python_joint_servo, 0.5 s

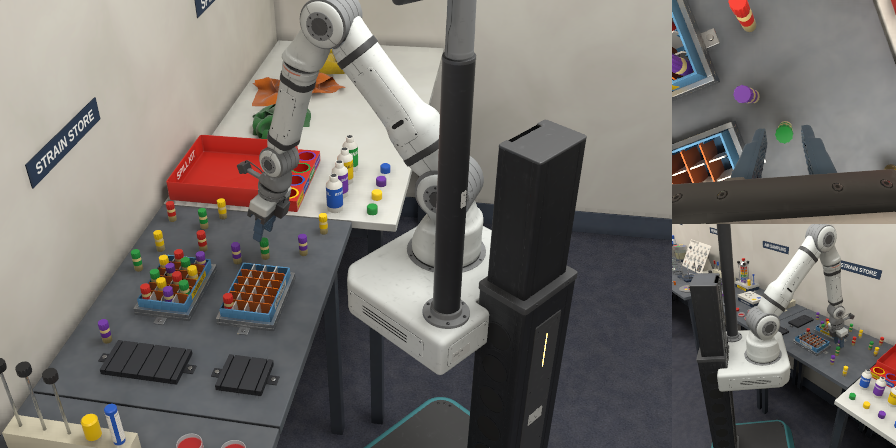R joints -22 33 130 11 0 -9, 487 172 80, 27 11 -96, 35 -94 -1, 37. Torso joints 532. Base. Camera -846 1051 1190, 63 -52 -57, -66 -75 -4
arm.servo_j([-0.383, 0.580, 2.262, 0.196, 0.008, -0.166])
arm.gripper.move(0.037)
torso.move(0.532)
base.move(0.000, 0.000, 0.000)

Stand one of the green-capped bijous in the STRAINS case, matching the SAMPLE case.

arm.servo_j([-0.383, 0.639, 2.072, -0.010, 0.410, -0.220])
